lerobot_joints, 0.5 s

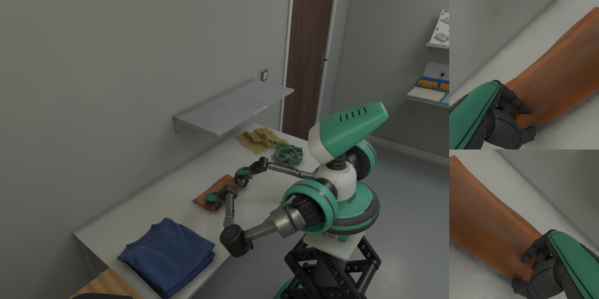R joints 32 21 -33 94 11 -65 27, 589 -115 20, 13 0 -99, 98 13 13, 15, tips 15 26 124, 15 70 125, 6 43 74, -10 40 66, -21 39 60. L joints 56 40 -69 96 23 -59 59, 581 123 19, 12 -1 -99, -99 6 -12, 11, tips 15 -30 125, 14 -68 126, 6 -43 74, -10 -40 66, -21 -39 59. Torso joints 261. Base. Camera -296 1048 1170, 55 -64 -53, -77 -64 -2
{"right_j1.pos": 32.1, "right_j2.pos": 20.5, "right_j3.pos": -32.9, "right_j4.pos": 93.8, "right_j5.pos": 11.1, "right_j6.pos": -65.1, "right_j7.pos": 27.5, "right_grip.pos": 16, "right_thumb_x.pos": 15.3, "right_thumb_y.pos": 26.4, "right_thumb_z.pos": 124.4, "right_index_x.pos": 14.7, "right_index_y.pos": 69.9, "right_index_z.pos": 125.2, "right_middle_x.pos": 6.3, "right_middle_y.pos": 43.5, "right_middle_z.pos": 74.4, "right_ring_x.pos": -9.9, "right_ring_y.pos": 40.1, "right_ring_z.pos": 66.4, "right_little_x.pos": -21.4, "right_little_y.pos": 39.2, "right_little_z.pos": 59.7, "left_j1.pos": 55.8, "left_j2.pos": 39.6, "left_j3.pos": -68.7, "left_j4.pos": 96.0, "left_j5.pos": 22.9, "left_j6.pos": -59.5, "left_j7.pos": 59.0, "left_grip.pos": 11, "left_thumb_x.pos": 15.2, "left_thumb_y.pos": -29.7, "left_thumb_z.pos": 124.7, "left_index_x.pos": 14.5, "left_index_y.pos": -68.3, "left_index_z.pos": 125.7, "left_middle_x.pos": 6.5, "left_middle_y.pos": -43.2, "left_middle_z.pos": 73.7, "left_ring_x.pos": -9.9, "left_ring_y.pos": -40.4, "left_ring_z.pos": 65.6, "left_little_x.pos": -21.1, "left_little_y.pos": -38.7, "left_little_z.pos": 59.4, "t1.pos": 261.1, "forward.pos": 0.0, "left.pos": 0.0, "turn_left.pos": 0.0}

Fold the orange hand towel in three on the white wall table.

{"right_j1.pos": 33.2, "right_j2.pos": 19.7, "right_j3.pos": -33.2, "right_j4.pos": 91.3, "right_j5.pos": 11.6, "right_j6.pos": -64.6, "right_j7.pos": 26.9, "right_grip.pos": 0, "right_thumb_x.pos": 15.2, "right_thumb_y.pos": 33.7, "right_thumb_z.pos": 124.6, "right_index_x.pos": 15.7, "right_index_y.pos": 62.2, "right_index_z.pos": 125.2, "right_middle_x.pos": 6.3, "right_middle_y.pos": 43.6, "right_middle_z.pos": 74.7, "right_ring_x.pos": -9.9, "right_ring_y.pos": 40.2, "right_ring_z.pos": 67.0, "right_little_x.pos": -21.5, "right_little_y.pos": 38.5, "right_little_z.pos": 60.0, "left_j1.pos": 56.1, "left_j2.pos": 38.6, "left_j3.pos": -68.8, "left_j4.pos": 93.8, "left_j5.pos": 23.7, "left_j6.pos": -58.9, "left_j7.pos": 58.1, "left_grip.pos": 0, "left_thumb_x.pos": 14.9, "left_thumb_y.pos": -37.7, "left_thumb_z.pos": 124.1, "left_index_x.pos": 15.2, "left_index_y.pos": -61.5, "left_index_z.pos": 125.0, "left_middle_x.pos": 6.4, "left_middle_y.pos": -43.3, "left_middle_z.pos": 73.9, "left_ring_x.pos": -10.0, "left_ring_y.pos": -40.5, "left_ring_z.pos": 65.2, "left_little_x.pos": -20.7, "left_little_y.pos": -38.7, "left_little_z.pos": 59.4, "t1.pos": 260.5, "forward.pos": 0.2, "left.pos": 0.0, "turn_left.pos": 0.0}
